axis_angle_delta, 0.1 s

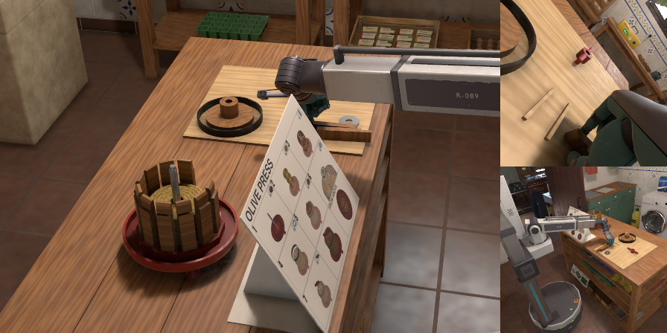R 618 -285 31, -18 0 -98, 1 -100 0, 8, tips 15 28 122, 15 65 122, 6 36 86, -9 32 79, -18 32 70. Base. Camera 286 1400 1137, 23 -78 -58, -97 -25 -5

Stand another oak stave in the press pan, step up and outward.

position: 0.3 0.0 -0.4; rotation: -0.19 -0.63 0.75 0.1; gripper: 0.0; thumb: 0.0 0.8 0.0; index: 0.1 -0.6 -0.1; middle: 0.0 0.0 0.0; ring: 0.0 0.0 -0.1; little: 0.1 0.0 0.0
base: 0.0 0.0 0.0
